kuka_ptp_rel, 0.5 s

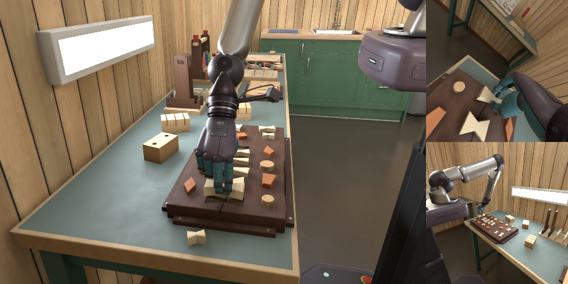R joints 14 72 40 102 -2 11 -89, 433 245 79, 0 0 -100, -3 100 0, 11, tips 15 34 124, 23 60 125, 7 59 125, -10 43 56, -22 42 51. Torso joints 888. Base. Camera 354 763 429, 18 -88 -43, -98 -19 -1

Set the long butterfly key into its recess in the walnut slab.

PTP_REL {A1 0.00, A2 0.07, A3 -0.01, A4 -0.01, A5 -0.03, A6 -0.05, A7 -0.02}
GRIP(0.0)
SET_thumb({thumb_x -0.9, thumb_y -1.1, thumb_z 1.0})
SET_index({index_x 0.8, index_y 1.9, index_z 0.8})
